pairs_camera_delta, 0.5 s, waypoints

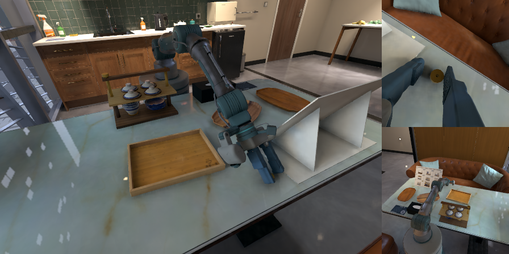R 232 153 519, 42 90 -10, -77 30 -56, 45. Base. Camera 1187, -3 -83 -56

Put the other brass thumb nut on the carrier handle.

position x=-1 y=+0 z=+0 rotation rx=+0.3 ry=-0.2 rz=+0.4 grip=-45 | base forward=+0 left=+0 turn_left=+0.0
